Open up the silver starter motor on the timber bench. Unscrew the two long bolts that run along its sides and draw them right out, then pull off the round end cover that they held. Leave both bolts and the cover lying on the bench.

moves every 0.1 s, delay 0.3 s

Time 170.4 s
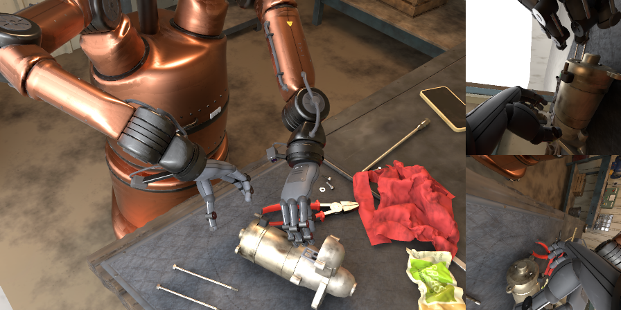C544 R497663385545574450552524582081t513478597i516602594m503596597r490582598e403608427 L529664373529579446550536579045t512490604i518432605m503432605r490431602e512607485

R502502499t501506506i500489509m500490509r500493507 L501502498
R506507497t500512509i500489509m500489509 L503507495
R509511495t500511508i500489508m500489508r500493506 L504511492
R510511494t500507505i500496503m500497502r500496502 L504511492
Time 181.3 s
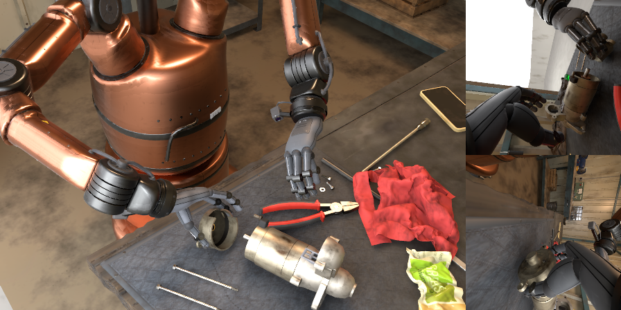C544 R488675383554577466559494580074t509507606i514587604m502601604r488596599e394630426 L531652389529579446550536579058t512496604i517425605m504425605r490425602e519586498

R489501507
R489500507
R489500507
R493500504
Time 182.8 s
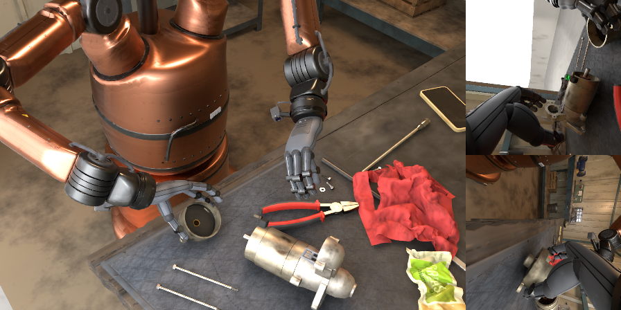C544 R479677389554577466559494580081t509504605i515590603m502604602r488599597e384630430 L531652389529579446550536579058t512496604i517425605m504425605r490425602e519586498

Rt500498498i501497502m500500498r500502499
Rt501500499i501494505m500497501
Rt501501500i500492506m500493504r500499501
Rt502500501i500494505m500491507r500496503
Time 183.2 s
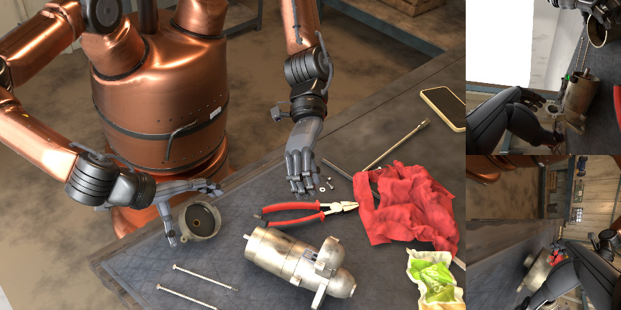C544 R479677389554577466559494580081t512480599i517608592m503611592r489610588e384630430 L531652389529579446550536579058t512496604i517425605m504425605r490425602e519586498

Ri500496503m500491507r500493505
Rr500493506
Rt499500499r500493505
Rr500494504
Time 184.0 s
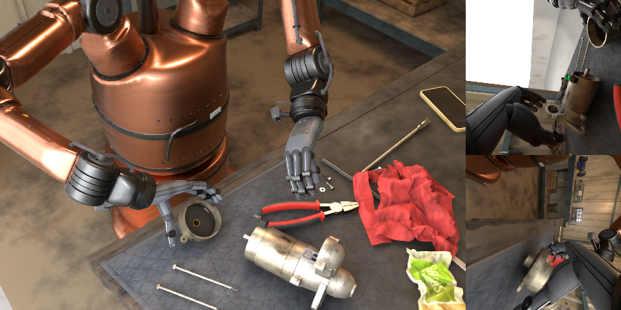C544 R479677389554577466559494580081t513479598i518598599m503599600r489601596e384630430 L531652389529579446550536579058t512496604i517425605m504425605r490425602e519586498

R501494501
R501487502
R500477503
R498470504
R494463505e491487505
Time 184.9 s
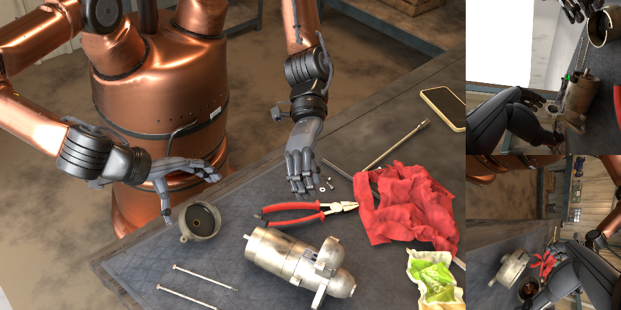C544 R478662391554577466559494580081t513481598i518598599m503599600r489599597e382623431 L531652389529579446550536579058t512496604i517425605m504425605r490425602e519586498

hold
hold
hold
hold
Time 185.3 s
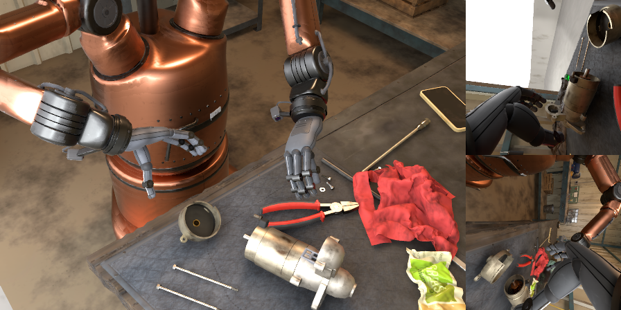C544 R472649393554577466559494580081t513481598i518598599m503599600r489599597e377617434 L531652390529579446550536579058t512496604i517425605m504425605r490425602e519586498

hold
hold
hold
hold
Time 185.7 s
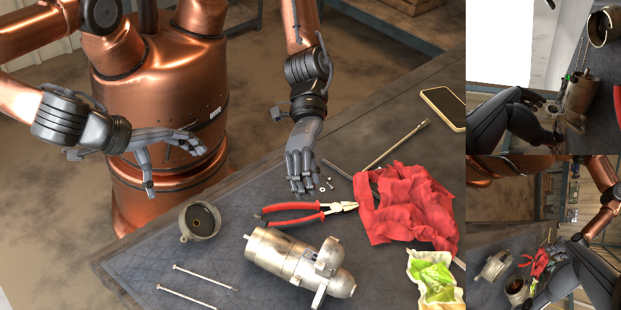C544 R472649393554577466559494580081t513481598i518598599m503599600r489599597e377617434 L531652389529579446550536579058t512496604i517425605m504425605r490425602e519586498

hold
R500499500
hold
hold
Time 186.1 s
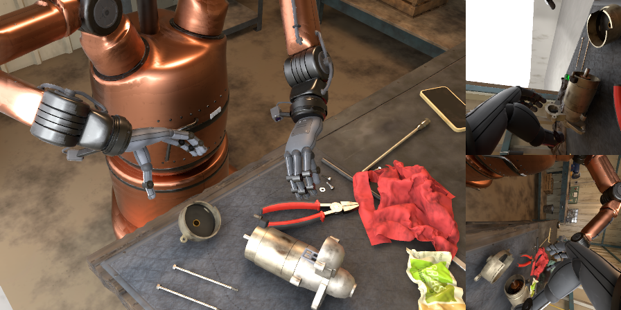C544 R472649393554577466559494580081t513481598i518598599m503599600r489599597e377617434 L531652389529579446550536579058t512496604i517425605m504425605r490425602e519586498

done
